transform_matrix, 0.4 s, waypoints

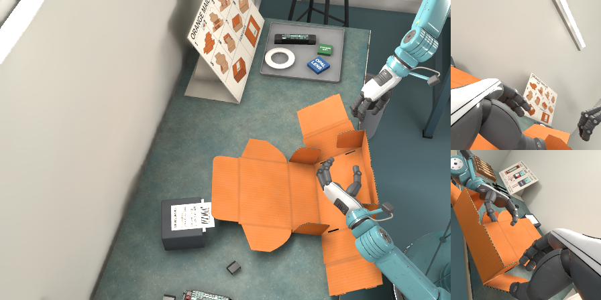R 470 -88 1006, 9 8 -99, 77 63 12, 32, tips 15 24 124, 21 71 125, 4 71 126. L 516 74 970, -2 -100 -7, -99 3 -14, 51, tips 15 -14 125, 21 -79 125, 4 -80 125. Base. Camera 577 889 2114, 18 -57 -80, -97 -23 -5
right matrix: -0.633 0.769 0.092 0.470 0.774 0.628 0.076 -0.088 0.000 0.119 -0.993 1.006; gripper: 0.032; thumb: 0.015 0.024 0.124; index: 0.021 0.071 0.125; middle: 0.004 0.071 0.126
left matrix: -0.140 -0.990 -0.021 0.516 -0.066 0.031 -0.997 0.074 0.988 -0.138 -0.069 0.970; gripper: 0.051; thumb: 0.015 -0.014 0.125; index: 0.021 -0.079 0.125; middle: 0.004 -0.080 0.125
base: 0.000 0.000 0.000

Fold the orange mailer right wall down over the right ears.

right matrix: -0.295 0.952 -0.079 0.462 0.913 0.305 0.272 -0.028 0.283 0.008 -0.959 1.015; thumb: 0.015 0.023 0.125; index: 0.022 0.071 0.126
left matrix: -0.140 -0.990 -0.021 0.516 -0.065 0.031 -0.997 0.074 0.988 -0.138 -0.069 0.971; index: 0.021 -0.080 0.125; middle: 0.004 -0.079 0.125
